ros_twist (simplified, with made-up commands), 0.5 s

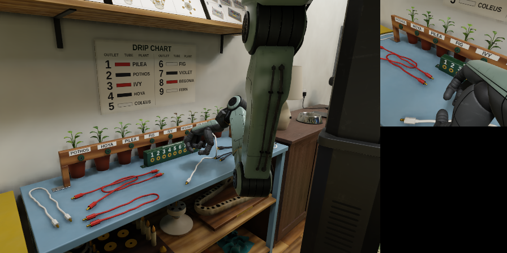R 406 -183 877, 1 41 -91, 100 -1 0, 10, tips 22 35 129, 23 78 131, 8 52 89, -14 49 80. Base. Camera -109 573 1263, 56 -78 -28, -81 -59 1

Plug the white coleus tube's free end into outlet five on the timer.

twist: {linear: {x: -0.015, y: 0.036, z: -0.087}, angular: {x: -0.01, y: 0.00, z: 0.18}}
gripper: {position: 0.011}
thumb: {thumb_x: 0.000, thumb_y: 0.000, thumb_z: 0.000}
index: {index_x: 0.000, index_y: 0.000, index_z: 0.000}
middle: {middle_x: 0.000, middle_y: 0.000, middle_z: 0.000}
ring: {ring_x: 0.000, ring_y: 0.000, ring_z: 0.000}
cmd_vel: {linear: {x: 0.000, y: 0.000}, angular: {z: 0.000}}
